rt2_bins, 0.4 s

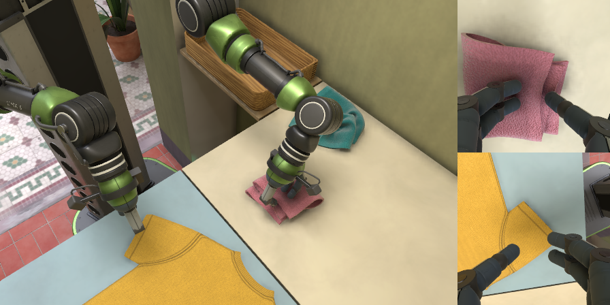R 331 -229 111, 0 0 -100, -91 42 0, 32, tips 0 -25 146, 12 24 147, -12 24 146. L 544 18 39, 1 2 -100, -32 -95 -2, 27, tips 0 22 145, 12 -22 146, -12 -22 146. Base. Camera 683 -412 776, -33 51 -79, 84 54 0

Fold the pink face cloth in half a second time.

0 128 128 128 128 128 128 189 128 128 128 128 128 128 128 128 128 128 128 128 128 128 128 200 128 129 128 128 128 128 128 128 128 128 128 128
